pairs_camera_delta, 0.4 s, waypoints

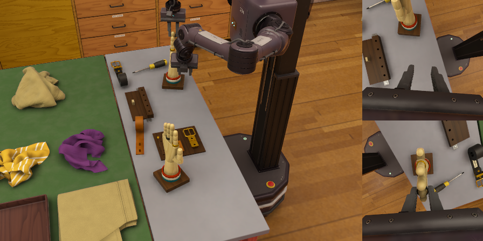R -36 -405 1965, 0 74 67, -100 -6 6, 23. L 17 -210 1832, 3 38 92, 100 6 -6, 35. Camera 1295, 1 -74 -67

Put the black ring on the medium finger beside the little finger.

R: position x=+0 y=+30 z=+28 rotation rx=-0.1 ry=+0.0 rz=+0.1 grip=-22 | L: position x=+0 y=+0 z=+0 rotation rx=+0.0 ry=+0.0 rz=+0.0
